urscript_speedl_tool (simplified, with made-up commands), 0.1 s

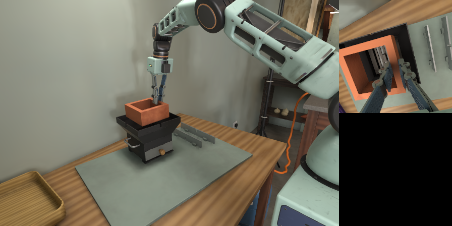R -57 268 873, -10 99 3, 78 6 62, 17. Camera 528, -1 36 93, 100 2 0

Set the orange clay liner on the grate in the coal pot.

speedl(in_tool([-0.010, 0.014, 0.127, 0.00, 0.00, 0.00]), a=5)
rq_move(255)
